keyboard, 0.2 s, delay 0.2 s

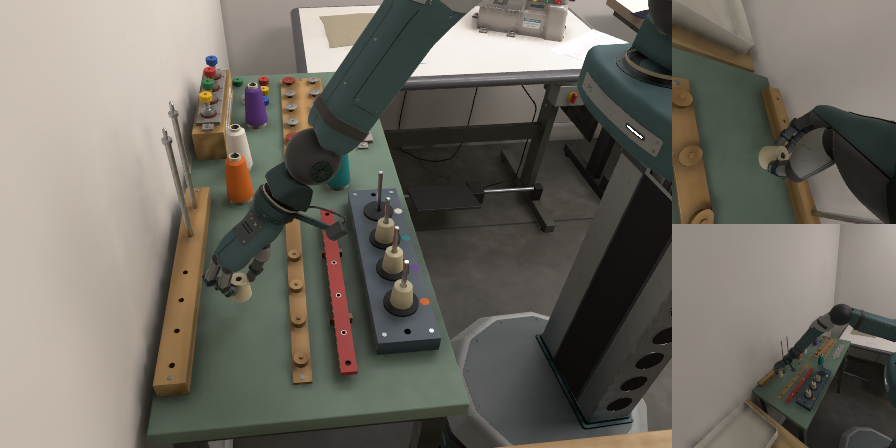R -145 609 546, -16 97 20, -80 -1 -61, 21, tips 15 30 125, 22 66 124, 4 66 123. Base. Camera 1513, 0 67 74, 100 0 0

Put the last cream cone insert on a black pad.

> d34 r17 w30 e2 x15
